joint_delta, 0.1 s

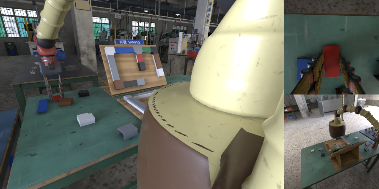R joints -4 61 19 45 0 55 15, 822 56 24, 0 0 -100, -20 -98 0, 35. Torso joints 287. Base. Camera 9 291 307, 61 -71 -36, -75 -66 2

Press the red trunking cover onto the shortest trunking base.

R500500500500500500500465 B500500500
